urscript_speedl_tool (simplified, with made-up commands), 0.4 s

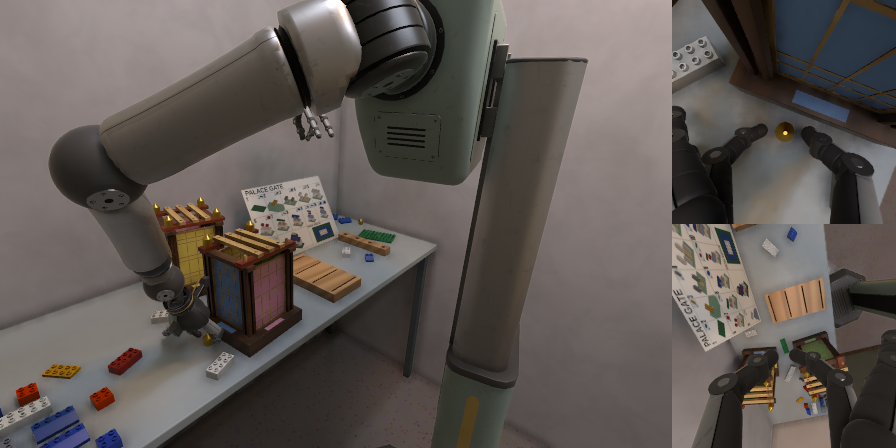R -92 115 1115, 1 100 0, 64 -1 -77, 12, tips 0 -16 145, 23 102 129, 0 14 147, -23 101 131. L -304 577 720, 14 89 43, 95 0 -30, 38, tips 0 29 145, 23 -102 129, 0 -27 147, -23 -102 130. Base. Camera 604, 1 34 94, 100 -4 0

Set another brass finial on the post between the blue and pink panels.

right: speedl(in_tool([0.000, 0.000, 0.000, 0.00, 0.00, 0.00]), a=5)
right: rq_move(232)
right: set_thumb([0.000, 0.000, 0.000])
right: set_index([0.000, 0.000, 0.000])
right: set_middle([0.000, 0.000, 0.000])
right: set_ring([0.000, 0.000, 0.000])
left: speedl(in_tool([-0.007, 0.000, 0.012, 0.00, 0.00, 0.00]), a=5)
left: rq_move(187)
left: set_thumb([0.000, -0.004, -0.001])
left: set_index([0.000, 0.000, 0.003])
left: set_middle([0.000, 0.001, 0.001])
left: set_ring([0.000, 0.001, -0.001])
set_base([0.000, 0.000, 0.000])
